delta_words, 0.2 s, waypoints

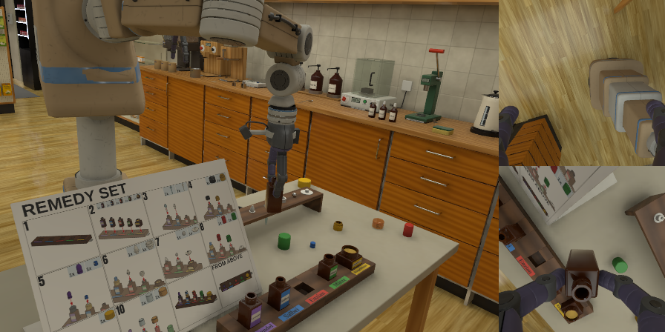R 77 333 826, -1 100 1, -16 -1 99, 26, tips 0 -22 145, 0 21 146. L -248 129 1529, 0 100 0, 46 0 -89, 126, tips 0 75 146, 0 -74 147. Base. Camera 547, 2 33 94, 100 -6 0

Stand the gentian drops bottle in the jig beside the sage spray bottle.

R right 35 down 23 near 47 cw 19 close 15t500518494i500475489 L right 0 B500500500
